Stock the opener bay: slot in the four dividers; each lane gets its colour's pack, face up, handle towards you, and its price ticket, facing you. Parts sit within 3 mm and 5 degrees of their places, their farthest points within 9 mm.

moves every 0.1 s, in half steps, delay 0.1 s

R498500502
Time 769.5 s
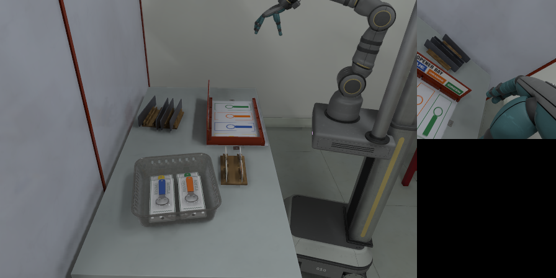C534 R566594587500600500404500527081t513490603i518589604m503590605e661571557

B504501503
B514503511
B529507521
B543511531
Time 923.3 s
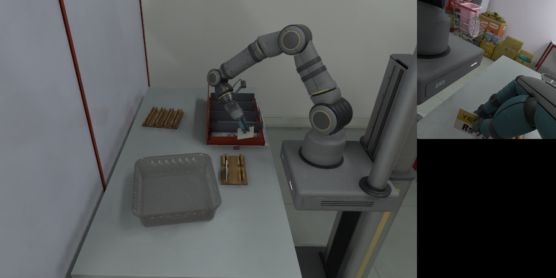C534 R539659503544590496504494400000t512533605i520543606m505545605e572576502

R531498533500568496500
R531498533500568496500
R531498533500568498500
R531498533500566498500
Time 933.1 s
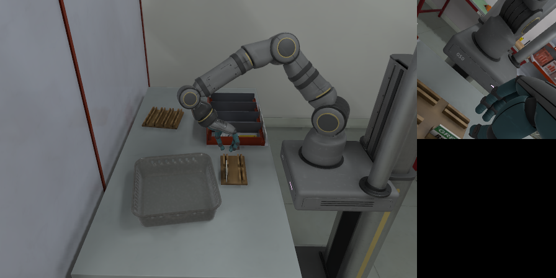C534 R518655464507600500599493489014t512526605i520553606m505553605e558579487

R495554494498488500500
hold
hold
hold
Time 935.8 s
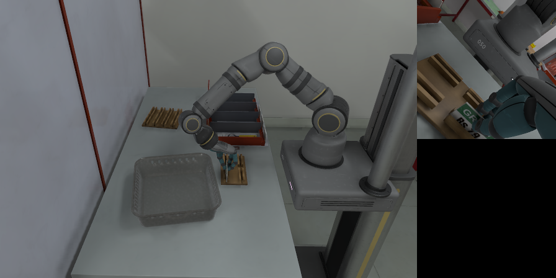C534 R519672464507600500600493497000t512532605i521544606m505545606e551587488

Rt501509496i499499499m500499498
R500488500
R500468500t501508498
R505450514500510500500
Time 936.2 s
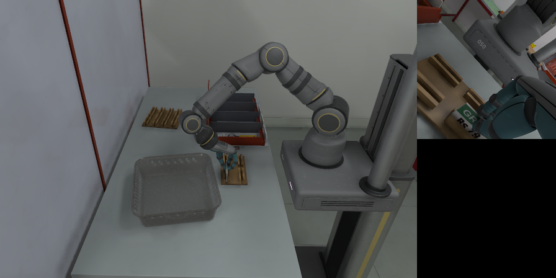C534 R519672464507600500600493497000t512532604i520543606m505545605e551587488

R514442539502528500500
R522444566502546500500
R528456586502558500500
R531468596502564500500
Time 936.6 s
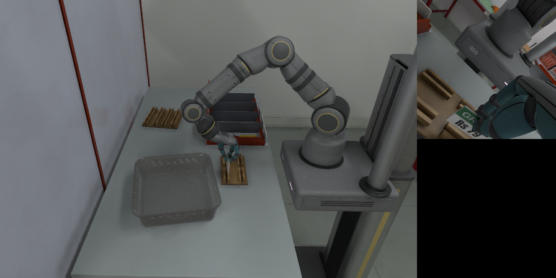C534 R521664468507600499599493486000t512533605i520542606m505545605e556582490

R533478599502568500500
R533482599502570498500
R533486599502570498500
R533488599502570498500
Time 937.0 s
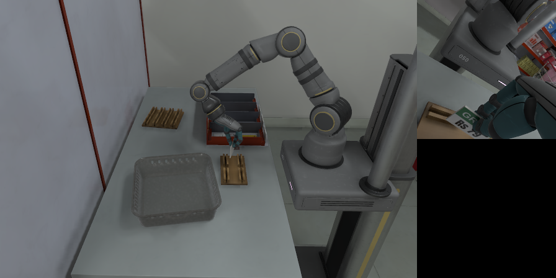C534 R526660483506600498588494453000t512533605i520542606m505545605e566576495

R533490599502568498500
R533492599502568498500
R533494599502568498500
R533494597502568498500
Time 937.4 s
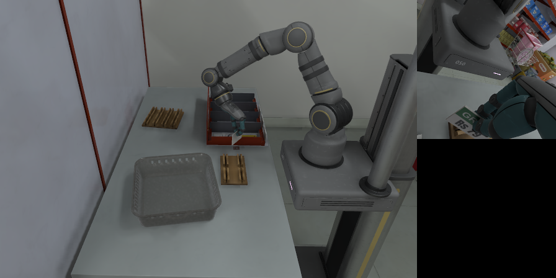C534 R531658498506600497564493423000t512533605i520542606m505545605e573574499

R533494597502570498500
R531494598502570498500
R533494599502570496500t503508497i500500499
R533494599502568496500
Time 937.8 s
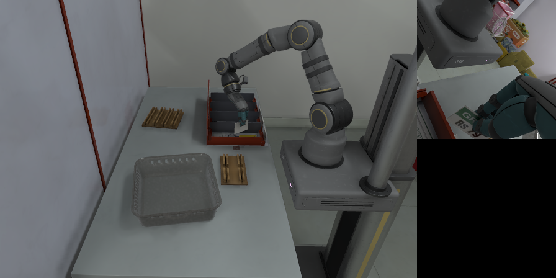C534 R536657513506600495531494405000t512533605i520542606m505545605e579573503

R533494599502568496500
R533494599502568498500
R533494599502570498500
R533494599500570498500
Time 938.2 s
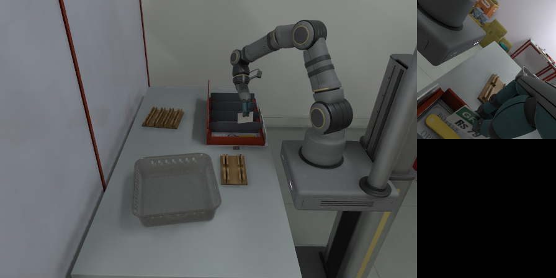C534 R541656529505600494494494400000t512533604i520542606m505545605e583574507

R533494599500570498500
R533492599500568498500
R533494597500568498500
R533494597500568498500
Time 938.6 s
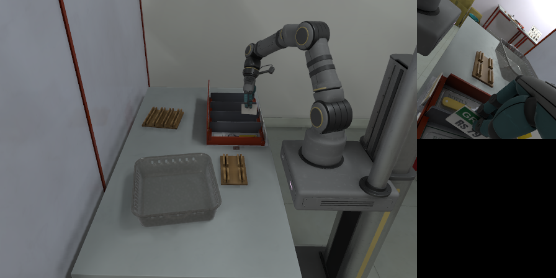C534 R546655544504600492458494410000t512533604i520542606m505545605e587577512

R533494597500570498500
R533494599498570498500
R533494599498570498500
R533494597498568498500
